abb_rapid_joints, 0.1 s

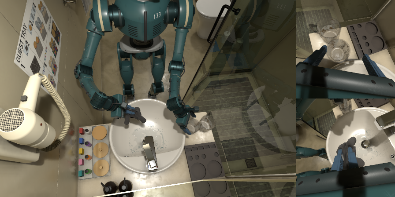R joints 48 26 -27 88 79 -95 -42, 521 -113 1045, 3 65 -76, 99 -14 -8, 14. L joints 39 -9 -13 72 -37 -97 68, 604 212 950, 34 55 -77, 87 -48 4, 100. Torso joints 465. Base. Camera 854 -99 1912, -41 8 -91, 13 99 3
T_ROB_R: MoveAbsJ [47.9,26.5,-27.4,88.1,79.2,-95.3,-42.0], vmax, fine, tool0;
T_ROB_R: g_MoveTo 13.8;
T_ROB_L: MoveAbsJ [39.3,-8.7,-13.2,71.8,-36.8,-97.2,68.2], vmax, fine, tool0;
T_ROB_L: g_MoveTo 99.5;
Set_torso [465.1];
Set_base [0.0,0.0,0.0];

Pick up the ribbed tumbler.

T_ROB_R: MoveAbsJ [48.0,26.4,-27.5,87.9,79.4,-95.5,-42.3], vmax, fine, tool0;
T_ROB_R: g_MoveTo 8.2;
T_ROB_L: MoveAbsJ [42.4,-9.1,-9.6,65.5,-37.6,-99.4,73.2], vmax, fine, tool0;
